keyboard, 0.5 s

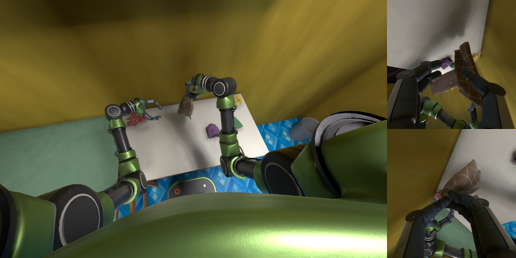R -19 535 487, -44 85 30, 63 52 -58, 0, tips 0 -12 143, 12 2 145, -12 1 145. L -209 647 442, 71 69 14, 21 -41 89, 36, tips 0 27 146, 12 -26 146, -12 -26 147. Base. Head -11 63. Camera 853, 0 89 45, 100 0 0

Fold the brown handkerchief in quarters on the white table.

-
